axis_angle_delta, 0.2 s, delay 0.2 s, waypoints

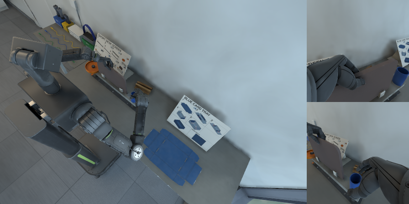R 423 -140 292, -15 55 -82, 97 26 -1, 51, tips 12 7 104, 18 71 105, 4 71 105, -10 72 102, -23 74 92. L 471 132 315, -3 -62 -78, -99 11 -4, 7, tips 13 -26 105, 14 -46 106, 3 -46 105, -10 -43 102, -23 -42 92. Base. Camera 2 -531 1251, 43 22 -87, 63 -77 12

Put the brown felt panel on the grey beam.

right position: 0.1 0.1 0.1; rotation: -0.58 -0.73 -0.36 0.5; gripper: 5.1; thumb: 0.0 0.0 0.0; index: 0.0 0.0 0.0; middle: -0.1 0.0 0.0; ring: 0.0 0.0 0.0; little: 0.0 0.0 0.0
left position: 0.2 0.1 -0.8; rotation: 0.00 -0.14 0.99 0.6; gripper: 0.0; thumb: 0.0 -2.2 -0.8; index: 0.3 1.4 -0.5; middle: 0.1 0.3 -0.1; ring: -0.1 0.3 -0.1; little: -0.1 0.1 0.0
base: 0.0 0.0 0.0
